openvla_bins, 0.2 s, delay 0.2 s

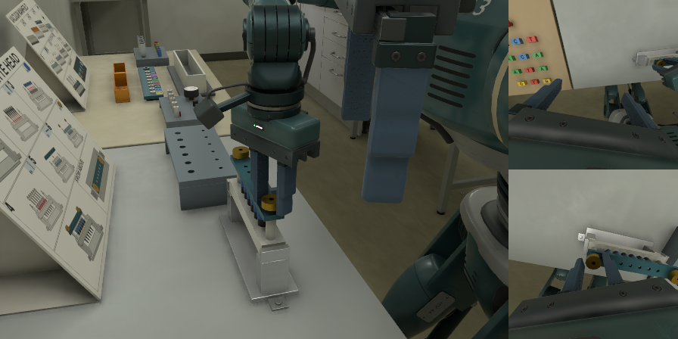R 23 38 611, 0 89 45, -66 -34 67, 34. L 72 -22 300, 0 89 46, 7 -45 89, 110. Base. Camera 458, 0 -89 -46

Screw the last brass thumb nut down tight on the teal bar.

128 128 128 128 128 128 1 128 128 128 128 128 128 255 128 128 128
